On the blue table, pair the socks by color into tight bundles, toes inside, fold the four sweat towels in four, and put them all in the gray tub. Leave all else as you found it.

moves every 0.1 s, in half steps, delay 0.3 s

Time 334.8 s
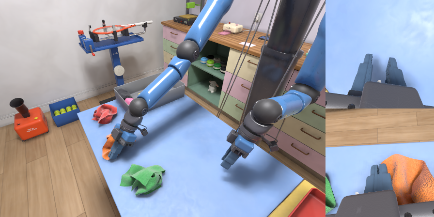C538 R445651361449574455434501575001e526572438 L553639344460591487537530588025e639603398

R504486510 L496490501500498506503
R503474508 L497486503502500507500
R506466508 L497484503502500507500
R507462510 L497484503502498510500
R506460511503500500500 L497482503502498510500
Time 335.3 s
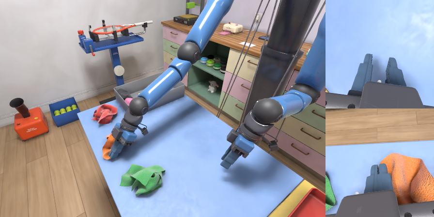C538 R446649363450574456434501575001e530577441 L552638344457589487536530588025e640603399

R504458510 L494482503502498510500
R507456510 L492482503502498513500
R510456510 L493482504503498514500
R511452508 L494482506503500514504
R516446510499500501500 L492482506506500514500
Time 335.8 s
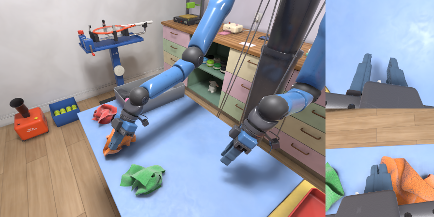C538 R448637366450575456434500575001e535583446 L550633345448585487531532589028e642603401

R519440510497500503500 L489480506509502517506
R523436511496498504500 L486480506510504521500
R526430511494496506500 L485482507512504522500
R531426511494494506500 L485482510513504524500
R533424512493494507500 L483482512513504524504
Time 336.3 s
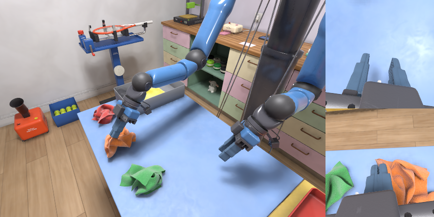C538 R452623368449573455434500575001e540588451 L548628347437577492527531591034e643602403

R534422513492494509500 L482482510513504524500
R536424512493494507500 L480482512512504525500
R537430511493494507500 L480484512512504525500
R537436511492494509500 L479486513515504522500
R540440511493494507500 L478484515516506518500
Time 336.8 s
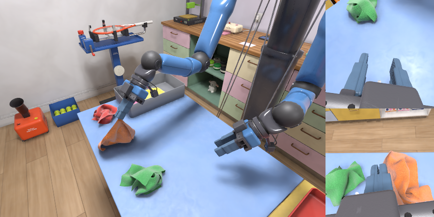C538 R462600372447566447430500571001e545592455 L543623350419559505524525594038e644602404

R543440508493494507500 L476484516516508515503
R548442508490492507500 L475486517519510515500
R552442506490492507500 L472488520519510515505
R555444503490492507500 L471488522519510515500
R555446503490490507500 L471488522517510514500
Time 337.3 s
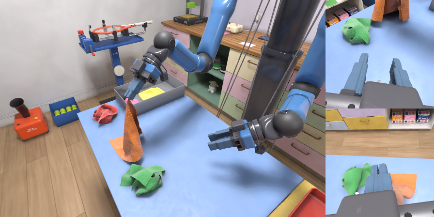C538 R472584375445558440426500567001e550595458 L537619353411544516526516595038e641603402

R551450502492492509500 L472488520516508512500
R547456501492492509500 L475490517516508512500
R541462501492494506500 L480492515513506510500
R531470502494496503500 L483492512510504507500
R518484501 L490496507504504504500
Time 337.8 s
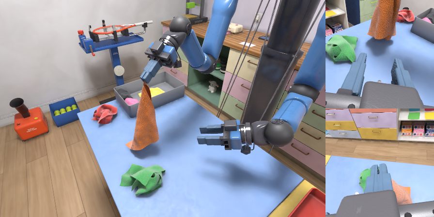C538 R488568376447547430420500561001e555597460 L528616359409526532533503594043e638603398

R506496500499498501500 L497498503501502501500
hold
hold
hold
hold
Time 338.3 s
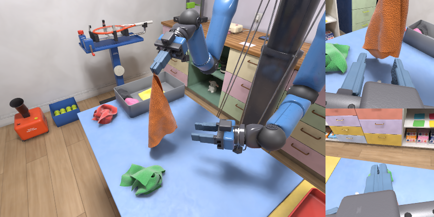C538 R493564376447544428419500559001e556598461 L526615361409521535536500593043e636603397

hold
hold
hold
hold
hold
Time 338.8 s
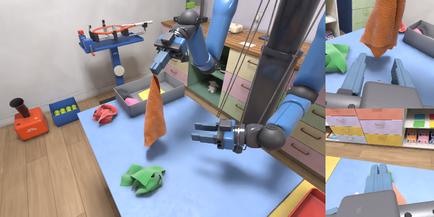C538 R493564376447544428419500559001e556598461 L526615361409521535536500593043e636603397

hold
hold
hold
hold
hold
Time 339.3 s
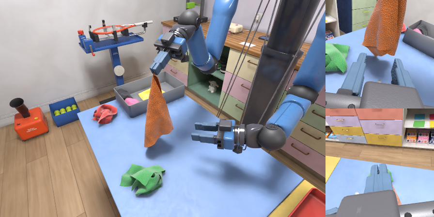C538 R493564376447544428419500559001e556597461 L526615361409521535536500593043e636603397

hold
hold
hold
hold
hold
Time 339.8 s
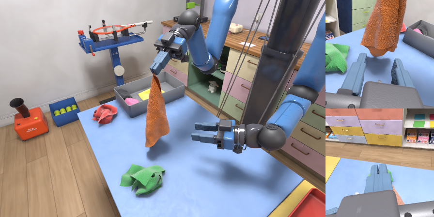C538 R493564376447544428419500559001e556597461 L526615361409521535536500593043e636603397

hold
hold
hold
hold
hold
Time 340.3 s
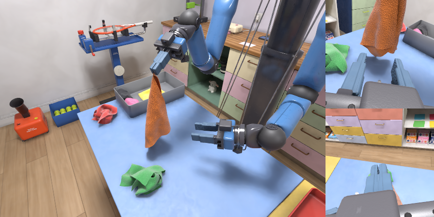C538 R493564376447544428419500559001e556597461 L526615361409521535536500593043e636603397

hold
hold
hold
hold
hold
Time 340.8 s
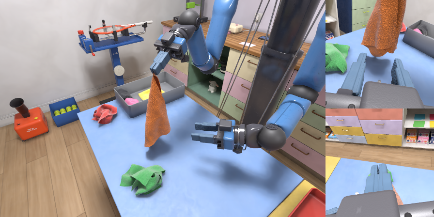C538 R493564376447544428419500559001e556597461 L526615361409521535536500593043e636603397

hold
hold
hold
hold
hold
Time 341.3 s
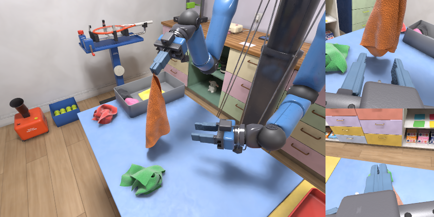C538 R493564376447544428419500559001e556597461 L526615361409521535536500593043e636603397

hold
hold
hold
hold
hold
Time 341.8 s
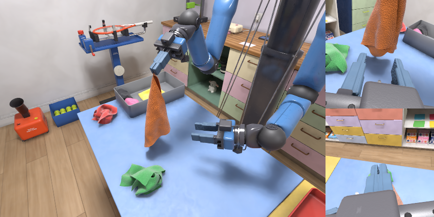C538 R493564376447544428419500559001e556597461 L526615361409521535536500593043e636603397

hold
hold
hold
hold
hold
